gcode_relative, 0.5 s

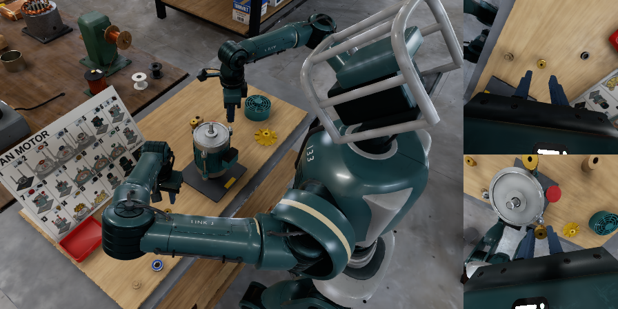R 436 -94 261, 0 0 -100, 64 -77 0, 24. L 468 189 113, 1 0 -100, 91 41 1, 35. Base. Camera -4 547 979, 36 -54 -76, -81 -58 3

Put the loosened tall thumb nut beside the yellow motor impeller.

T1 G91 G1 X32.2 Y-73.2 Z-6.7 A0.0 B0.0 C-17.7 S0.0
T2 G91 G1 X14.2 Y-53.0 Z102.9 A0.5 B-0.2 C-52.0 S34.9
